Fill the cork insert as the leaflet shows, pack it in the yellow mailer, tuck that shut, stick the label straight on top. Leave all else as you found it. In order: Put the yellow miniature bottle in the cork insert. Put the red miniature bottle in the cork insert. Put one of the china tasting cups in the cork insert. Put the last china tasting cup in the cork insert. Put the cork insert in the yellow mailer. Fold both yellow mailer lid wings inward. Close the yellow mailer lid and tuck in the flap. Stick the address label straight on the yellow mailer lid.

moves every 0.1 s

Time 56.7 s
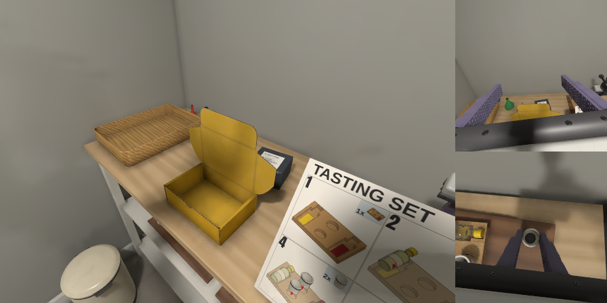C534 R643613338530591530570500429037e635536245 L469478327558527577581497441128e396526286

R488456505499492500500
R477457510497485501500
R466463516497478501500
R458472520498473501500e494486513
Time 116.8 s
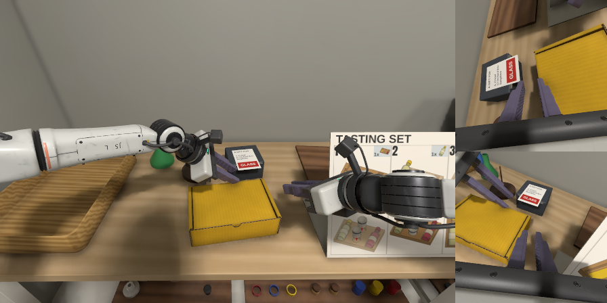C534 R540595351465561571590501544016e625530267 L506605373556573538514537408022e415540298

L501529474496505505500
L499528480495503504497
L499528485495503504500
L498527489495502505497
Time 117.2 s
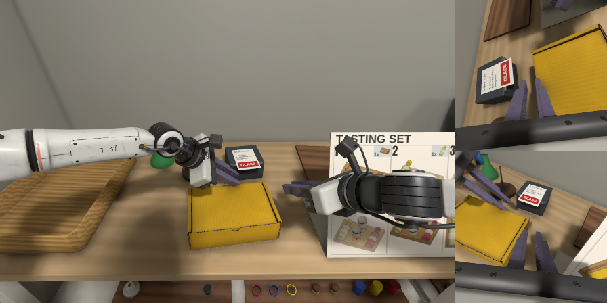C534 R540595351465561571590501544016e625530267 L506606369557573537512537408012e413538297

hold
L498526491496501504497
hold
L497525494496501504497
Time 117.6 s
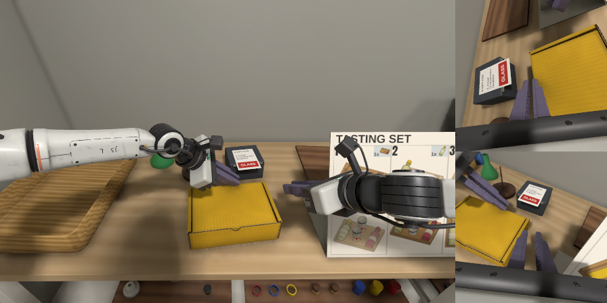C534 R540595351465561571590501544016e625530267 L507607368557574536511537408000e413538297

hold
hold
L497514497
L497504497
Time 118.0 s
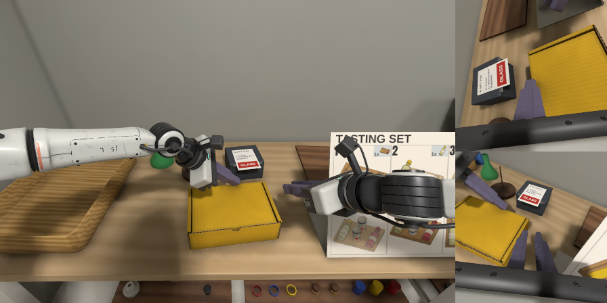C534 R540595351465562571590501544016e624530267 L506606368556575535510536407000e413538297

L497496499
L497489502
L498489508
L501493512
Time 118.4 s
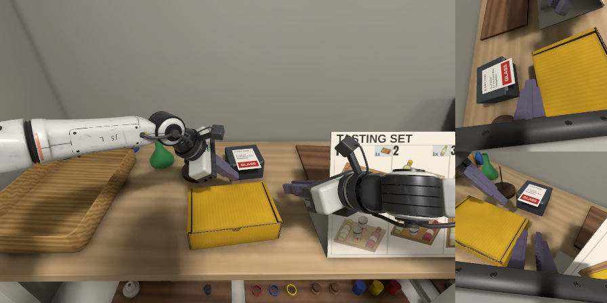C534 R540595351465562571590501544016e625530267 L506602370554577533509534406000e415536297

L502498514
L501498513
L500499508
hold
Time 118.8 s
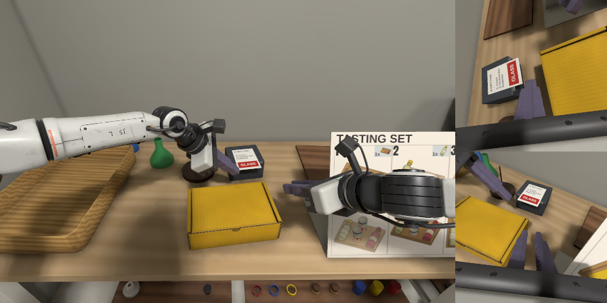C534 R540595351465562571590501544016e624530267 L506602374554577533509534406000e418538298

hold
hold
L501509501
L502517501
L502522500
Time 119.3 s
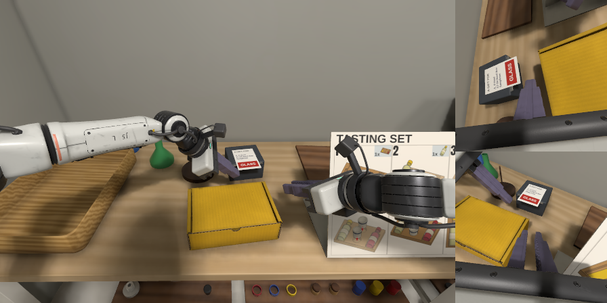C534 R540595351465562571590501544016e625530267 L506604374554577533509534406000e419540298

L502520500
L502512500
L501504499
L501500495
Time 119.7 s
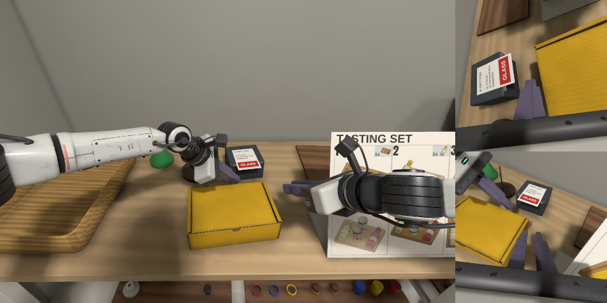C534 R540595351465562571590501544016e624530267 L507611374554577533509534406000e420543299

L501500491
L501500488
L501500487
L502500487
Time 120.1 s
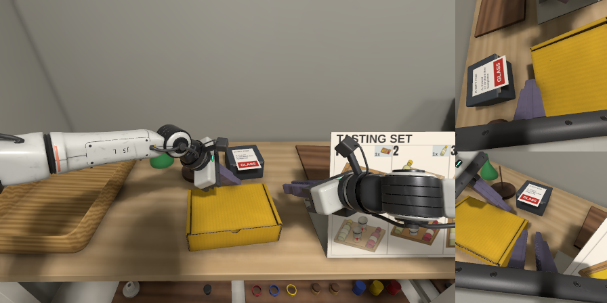C534 R540595351465562571590501544016e624530267 L508611369554577534510534407000e417540298

L502500488
hold
L500500497
hold
